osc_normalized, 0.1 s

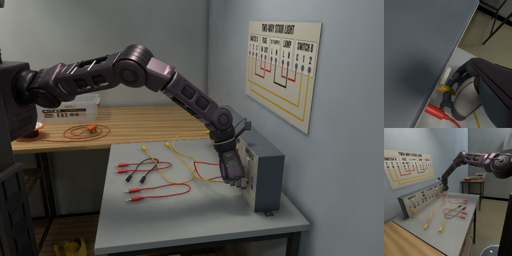R 55 -738 859, 47 -19 -87, -87 -29 -40, 0, tips 13 30 90, 15 49 92, 5 38 53, -8 36 47, -19 35 43. Base. Camera -782 -731 1309, 93 15 -32, 16 -99 0

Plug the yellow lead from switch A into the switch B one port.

[-0.007, 0.009, -0.004, 0.000, 0.000, 0.000, 1.00, 0.000, 0.000, 0.000, 0.000, 0.000, 0.000, 0.000, 0.000, 0.000, 0.000, 0.000, 0.000, 0.000, 0.000, 0.000, 0.000, 0.000, 0.000]
